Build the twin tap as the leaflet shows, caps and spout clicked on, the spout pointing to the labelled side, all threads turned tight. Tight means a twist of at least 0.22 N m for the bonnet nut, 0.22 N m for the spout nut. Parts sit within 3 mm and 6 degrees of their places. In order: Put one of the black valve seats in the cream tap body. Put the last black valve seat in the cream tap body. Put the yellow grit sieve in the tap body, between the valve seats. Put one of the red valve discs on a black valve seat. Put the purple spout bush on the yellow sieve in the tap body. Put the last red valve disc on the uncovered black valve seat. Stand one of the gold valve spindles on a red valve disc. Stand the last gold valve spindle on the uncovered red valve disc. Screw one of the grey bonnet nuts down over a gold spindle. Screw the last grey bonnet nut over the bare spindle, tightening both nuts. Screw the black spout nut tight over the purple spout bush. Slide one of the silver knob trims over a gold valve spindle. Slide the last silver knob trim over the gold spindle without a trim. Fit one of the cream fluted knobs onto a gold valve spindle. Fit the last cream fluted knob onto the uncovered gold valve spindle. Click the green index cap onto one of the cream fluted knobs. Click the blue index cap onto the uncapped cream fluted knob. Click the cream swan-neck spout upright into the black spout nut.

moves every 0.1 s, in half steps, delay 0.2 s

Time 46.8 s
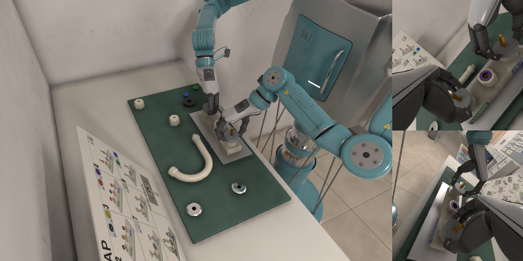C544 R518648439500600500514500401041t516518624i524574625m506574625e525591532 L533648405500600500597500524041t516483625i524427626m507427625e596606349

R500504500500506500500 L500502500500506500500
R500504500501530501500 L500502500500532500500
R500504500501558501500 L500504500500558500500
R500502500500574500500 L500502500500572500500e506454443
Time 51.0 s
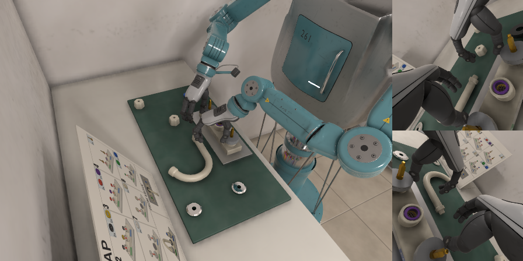C544 R505649432500600500436500423045t517521624i524581625m506582626e532606522 L518650405500600499600500500050t508483623i523418626m507418625e590600347

R562502500t500490501 L558504504t505508501e523508483
R557500468t504492501 L550504469t502508500
R539500446t508497501 L533502446t498508500
R507500439t509504501e490520442 L503502435t495506500
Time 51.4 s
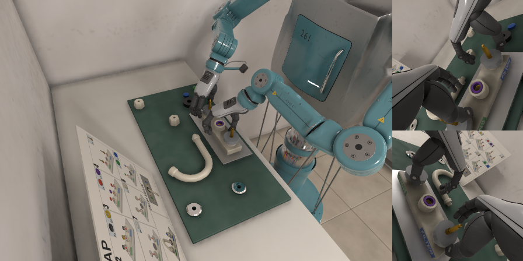C544 R515650437500600500436500423058t507508624i524581625m506582626e536605529 L527650411500600500600500500050t520484625i523418626m507418625e590603349

R476500446t506508500 L473502437t491501500
R451500471t503510500 L450500463t491494500
R439500501t500509500 L442498493t495490500
R443498532t496508500 L450498528t499489500
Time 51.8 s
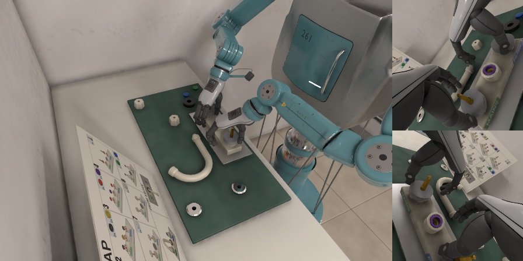C544 R515650426500600500436500423059t519507624i524581625m506582626e535610519 L527650399500600500600500500064t515497624i523418626m507418625e597601341

R460500553t491503500 L467498554t503490500e459504541
R493502561t491497500 L497500565t506494500e472510539
R524504554t493493500 L527502560t508499501e489516530
R549504529t496491501 L550504535t507504501
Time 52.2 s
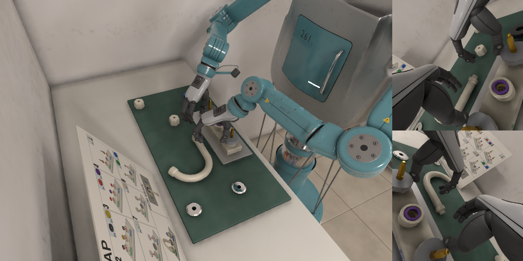C544 R505650432500600500436500423045t518521624i524581625m506582626e532606522 L518650405500600500600500500049t509482623i523418626m507418625e589600346

R562502500t500490501 L558504504t504507501
R557500471t504492501 L550502469t501508501
R540500447t508497501 L532502448t498508500
R507500439t509504501 L500502435t494507500
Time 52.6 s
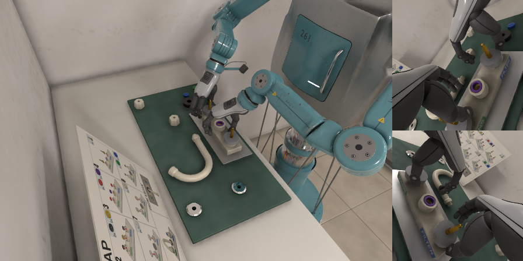C544 R515650437500600500436500423057t506509624i524581625m506582626e536605529 L528650411500600500600500500049t520482624i523418626m507418625e590603349

R475500444t507508500 L472502436t491501500
R449500470t504510500 L449500461t491495500e487478488
R438500500t500510499 L440498494t495491500e467484513
R443500532t496507500 L450498530t499491500e459498533
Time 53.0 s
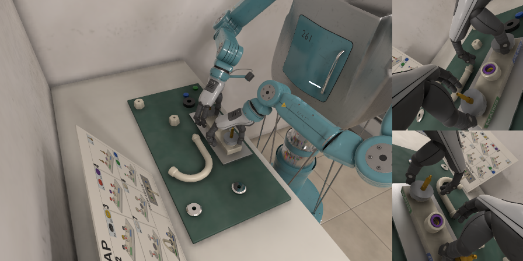C544 R517650427500600500436500423061t518505625i524581625m506582626e535610519 L529651400500600500600500500064t517497624i523418626m507418625e597601341

R461500554t492503500 L470498554t502492500e462508544
R493502561t491497500 L499500564t505495500e476514541
R524504554t494493500 L525500561t508500501e490518532
R549502529t497491501 L548500536t508505501e510516509
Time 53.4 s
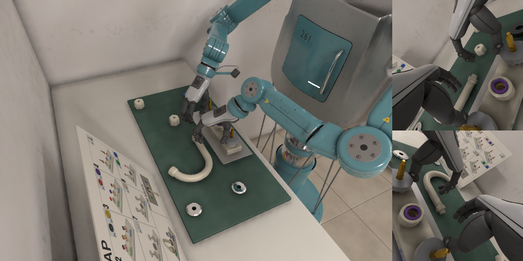C544 R505650432500600500436500423045t517521624i524581625m506582626e532607522 L518651405500600499600500500050t508483624i523418626m507418625e589600346

R562502500t500491501 L558502504t505508501e526512486
R557500468t504492501 L548502468t502508500e537502466
R539498446t509497501 L533502446t499507500e539492454
R509498437t511504501 L503500435t494506500
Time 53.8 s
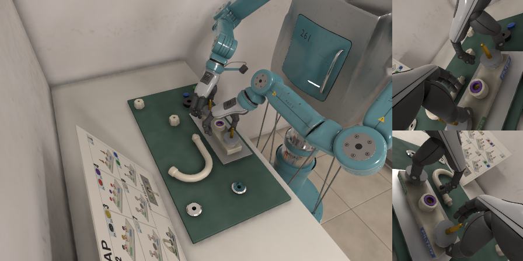C544 R515651437500600500436500423057t506509624i524581625m506582626e536606529 L528650411500600500600500500050t520484624i523418626m507418625e590602349

R476498446t508509501 L473500437t491501500
R451498471t503510500 L447500463t491495500
R439500501t500509500 L440498494t494491500
R445500531t496506500 L450498530t499491500
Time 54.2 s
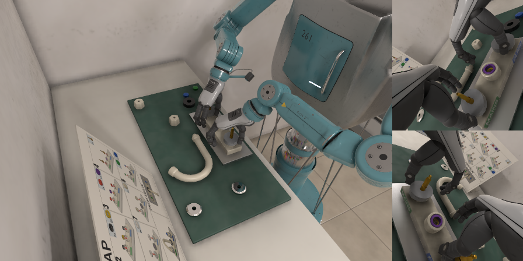C544 R515650426500600500436500423058t519508625i524581625m506582626e536611519 L527651399500600500600500500063t515497624i523418626m507419625e596600341

R460502553t493502500e491470549 L470498554t502492500
R493504561t492497500 L499498564t505495500
R524502554t494493500 L527500560t508500501e488514527
R551502530t497491500 L550504535t507504501e507514507
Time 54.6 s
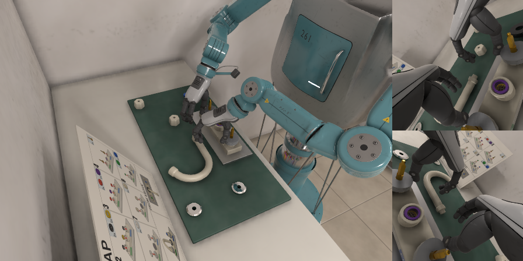C544 R506650431500600500436500423046t519520624i524581625m506582626e533606522 L518650403500600499600500500052t507485623i523418626m507418625e589600347

R561500504t500491500 L561504504t505507501
R554500500t504492501 L561502472t502508501
R536498505t507497501 L555500455t498507500
R517498508t506500501 L532498465t496505500
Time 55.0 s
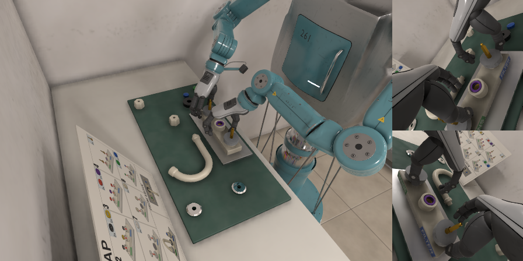C544 R515650438500600500436500423056t509510624i524581625m506582626e536605530 L528650411500600500600500500050t520483624i523418626m507419625e590602349

Rt502503500 Lt496502500
L500500500t497499500
Lt498498500
R500500500
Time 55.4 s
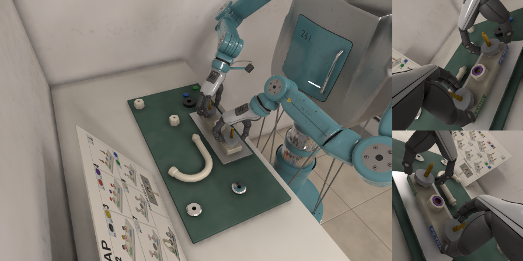C544 R518650439500600500436500423057t515509625i524581625m506582626e538606531 L534650405500600500600500500056t517490625i523418626m507419625e597602342

R500502500t500501500 L499502499
R499504501500496500500 L499504499500494500500t500497500i500502500m500503500
R500504500500476500500 L500504500500470500500t500495500i500504500m500505500
R499502499500454500500t500503500i500497500m500497500 L500502500500450500500i500505500e490526540
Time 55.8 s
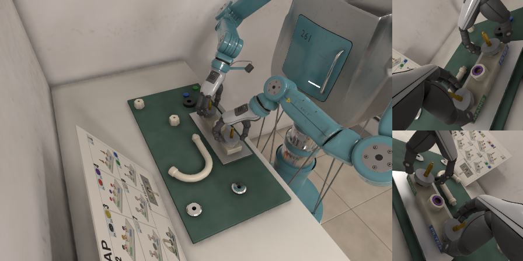C544 R518650439500600500436500423055t515512624i524581625m506582626e538606531 L534650405500600500600500500055t515488625i523418626m507419625e597602342

R497500500500444500500t500505500i500495500m500494500 L499500501500460500500t500495500i500505500m500505500
R499498501500446500500 Lt500496500i500506500m500505500
R500498500499466499500t500504500i500495500m500494500 Lt500501500i500506499m500505500
Rt500504500i500495500m500494500 Li500507500m500499500
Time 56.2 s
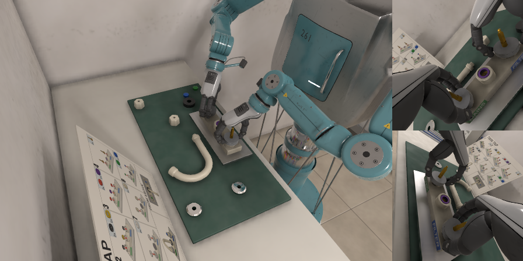C544 R518651439499600500465500406048t515515624i524578625m506578626e534600534 L534651405500600500596500526045t515484625i523424626m507424625e596606348

Rt500499500i500495500m500497500 Lt500494499i500503499m500502499
Rt500509499m500496498 L503500500500506500500t501482497i499507499m500506498
Rt501519496i499492498m500492496 L503500500500540500500t502473494i499511497m499512497
R501502501501506501500t502527493i499488497m500488495 L500500500500574500500t502473494i499514497m499513497
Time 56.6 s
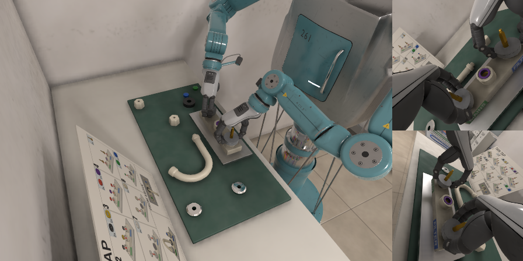C544 R518650439500600499474499403043t515516625i524575626m506574626e531597535 L533651405500600500597500526043t515484624i524427626m507425625e596606349

R501502501503538500500t502525494 L500500500500590500500t501473493i499515496m499514496e505440432
R500500500500574500500t503526493i498486497m499486496 L500498500501588501500m500513496
R500500500499592501500t504525494 L500498500501556501500
R500500500499590501500 L500498500501522501500t498473493i498515497
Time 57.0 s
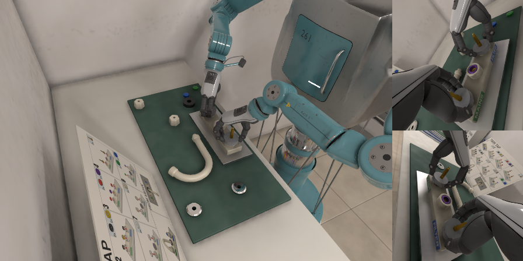C544 R518651439500600501457501410040t513519624i524574625m507574625e533599534 L534651405500600499597500474040t517481624i524427625m505427625e597599339

R499500501500558500500t507526493
R499498501500524500500
Lt496474493
Rt510526494m499485496
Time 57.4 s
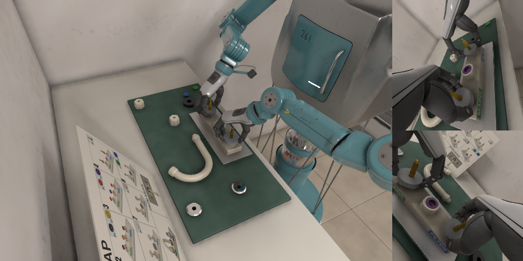C544 R518651439500600500419500442040t510519624i524574625m506575625e542611527 L534651405499600500591501459040t519481624i524426626m505427625e597594335

R499500501501500501500t508520496i498490498m500488497 L500498500500500500500t496480496i499511498m501509498
R499500501501496501500t503507499i499497499m500496499 L500498500500496500500t498493499i500504499m500503499
R499500501500494500500t499500500i500501500m500501500 L499500501500492500500t500501500i500499500m500499500
R500500500500496500500t499499500i500501500m499502500 Lt500501500i500499500m500499500
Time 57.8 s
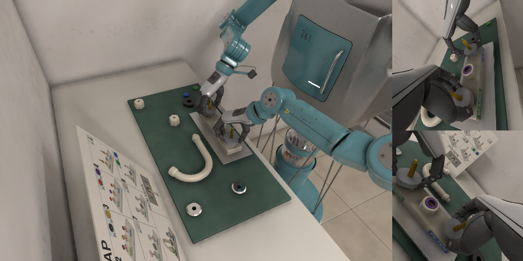C544 R518651439500600500418500442040t510519624i524574625m506574625e542612527 L534651405499600500591500459040t519481624i524426626m505427625e597594335

R500500500t500498500i500502500m500502500 Lt500501500i500498500m500498500
Rt500498500i500502500m500502500 Lt500501500i500497500m500498500
R500500500500494500500t501494500i500506500m500505500 L501498499t499504500i500494500m500494500
R500500500500462500500t503495500m500504500 L501484496500498500500t498505500i500494500
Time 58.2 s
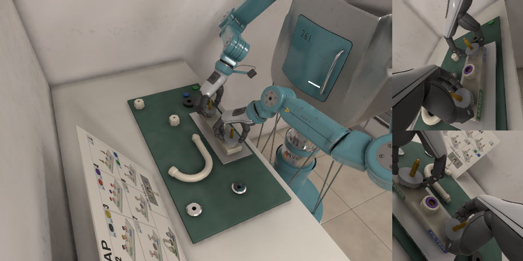C544 R518651439500600500420500440045t510516624i524576625m506577625e542611527 L533651405500600500593500463045t519485625i524425626m505425625e597595336

R500500500501430499500t505504500i500497500m500496500e456442539 L500472489500494500500t497504500i500496500m501495500
R500500500500414500500m500495500 L493470466500486500500t497501500m501498500
R500500500499416499500m500495500 L490474440499478499500
R500498500499448499500t501505500i500495500m500499500 L490478425501472499500
